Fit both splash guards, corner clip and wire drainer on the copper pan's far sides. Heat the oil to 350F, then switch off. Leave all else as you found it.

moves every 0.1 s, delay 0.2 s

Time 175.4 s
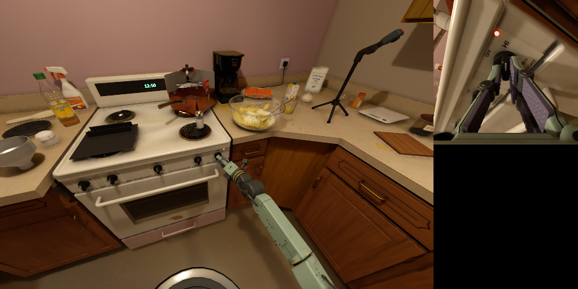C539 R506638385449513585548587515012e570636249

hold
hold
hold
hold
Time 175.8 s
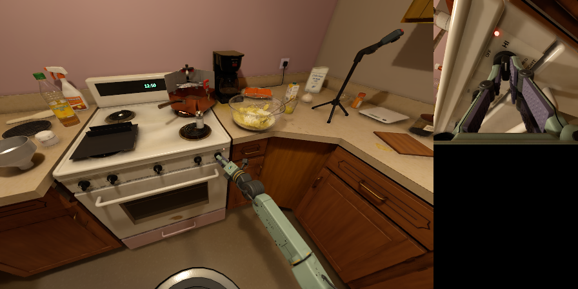C539 R506638385449513585548587515012e570636249

hold
hold
hold
hold
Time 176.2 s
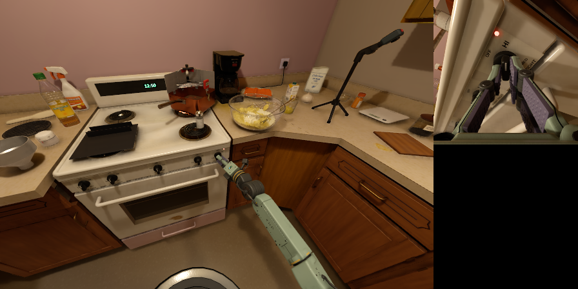C539 R506638385449513585548587515012e570636249

hold
hold
hold
hold
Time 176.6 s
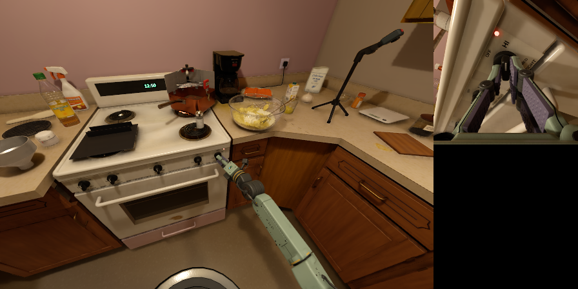C539 R506638385449513585548587515012e570636249

hold
hold
hold
hold
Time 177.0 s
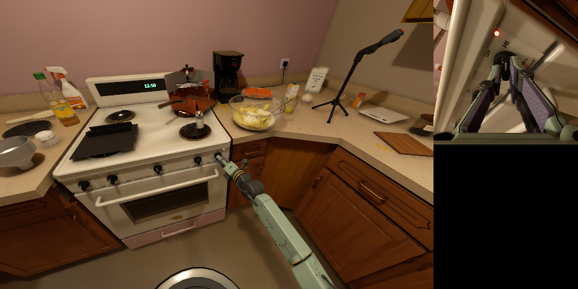C539 R506638385449513585548587515012e570636249

hold
hold
hold
hold
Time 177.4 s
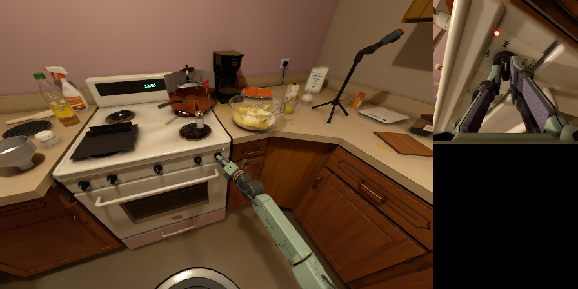C539 R506638385449513585548587515012e570636249

hold
hold
hold
hold
